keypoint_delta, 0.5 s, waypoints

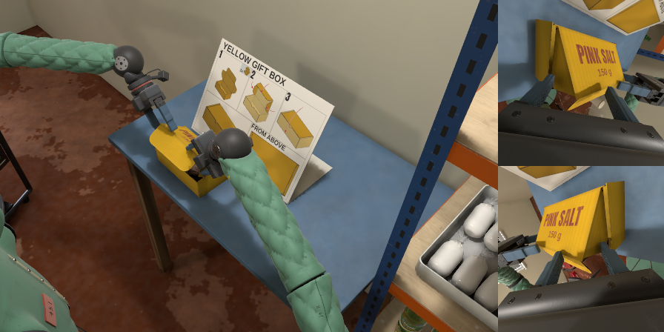R -145 919 847, -47 73 50, 49 69 -54, 66. L -243 918 963, 46 73 -50, 51 -68 -53, 91. Base. Camera 1042, -1 75 67, 100 1 0

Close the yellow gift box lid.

R477468521540572460558519443 L565500499479571524429521582 B500500500
